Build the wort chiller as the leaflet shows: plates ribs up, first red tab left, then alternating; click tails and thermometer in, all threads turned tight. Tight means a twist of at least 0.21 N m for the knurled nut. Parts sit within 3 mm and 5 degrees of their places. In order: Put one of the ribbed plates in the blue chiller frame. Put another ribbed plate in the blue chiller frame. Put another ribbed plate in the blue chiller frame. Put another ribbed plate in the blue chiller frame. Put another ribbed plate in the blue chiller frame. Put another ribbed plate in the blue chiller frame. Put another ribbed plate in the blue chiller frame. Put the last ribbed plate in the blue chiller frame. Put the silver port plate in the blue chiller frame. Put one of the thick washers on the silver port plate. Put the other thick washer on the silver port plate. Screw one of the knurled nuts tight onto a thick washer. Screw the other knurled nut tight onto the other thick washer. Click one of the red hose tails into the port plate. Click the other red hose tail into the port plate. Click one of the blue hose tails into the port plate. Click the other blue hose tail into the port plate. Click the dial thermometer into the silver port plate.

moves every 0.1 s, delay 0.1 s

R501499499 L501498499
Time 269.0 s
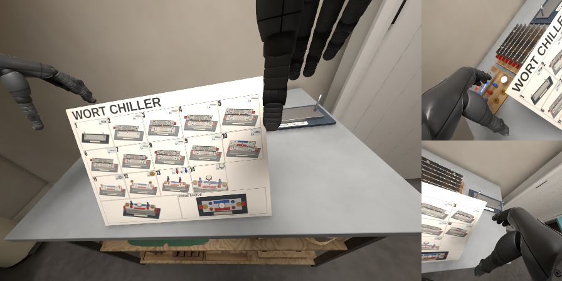C541 R515517291500600500543500590096t515488623i521606624m504606625r487607622l472604602e574491237 L407526325500600500456500410096t515512623i521394624m504394625r487393622l472396602e366522248 E528523

hold
Ri501500500r500489501l500498501 L500499499
R500499498i502500500m501500500r500458494l502476507 L500499498
Ri502500500m502500500r502437467l506446496
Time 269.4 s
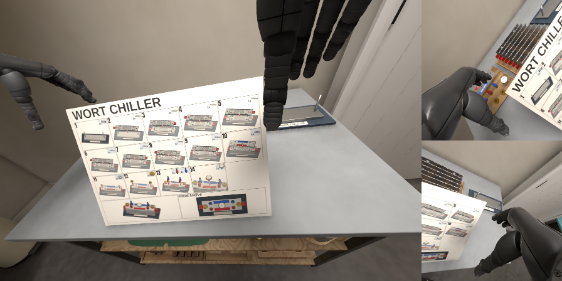C541 R516517291500600500543500590096t515488623i522605624m504606625r487599622l472602603e574492237 L407526325500600500457500410096t515512623i521394624m504394625r487393622l472396602e366522248 E528523

Rm502500500r503450448l507440468
Rl505463455
Rl501489465
Rl500500486
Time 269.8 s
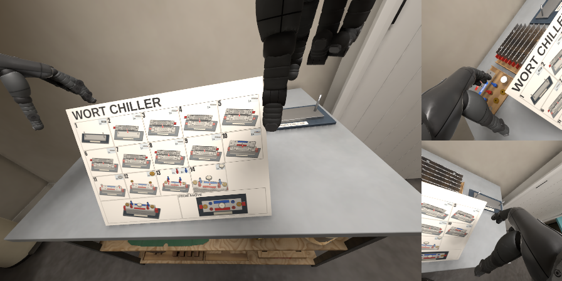C541 R515517291500600500543500590096t515488623i523606624m506606625r490539572l479538570e574491237 L407526325500600500456500410096t515512623i521394624m504394625r487393622l472396602e366522248 E528523

Ri500498501r500501495l500501494
R506501501500501500500t500506501i500491501m500494500
R515504505500502500500t500511501i500486501m500488500
R529508511500504500500t500512501i501488500m500488500
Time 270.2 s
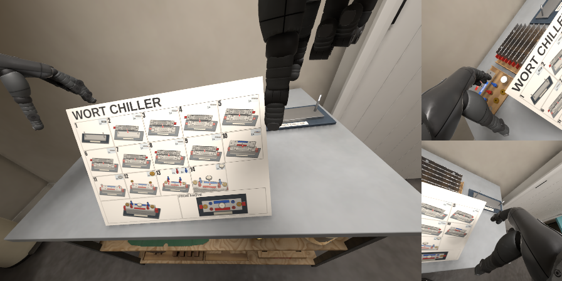C541 R517517292500600500544500590094t515491624i523599626m506603625r490540567l479539560e574492237 L407526325500600500457500410096t515512623i521394624m504394625r487393622l472396602e366522248 E528523

R542512517500505500500t500513500i501490500m500488500
R550515520500506500500t500512500i500489500m500488500
R553517521501507500500t500513500i500489500m500488500
R553517521501508500500t500513500i500489500m500488500
